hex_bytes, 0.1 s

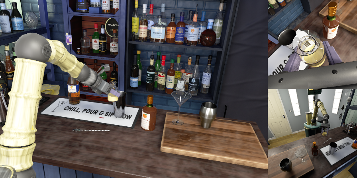R -81 467 1030, 61 62 49, 62 0 -78, 53. Camera 1677, 2 40 92, 100 -4 0

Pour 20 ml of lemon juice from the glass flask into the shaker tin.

8147F383B7D680278D9CC
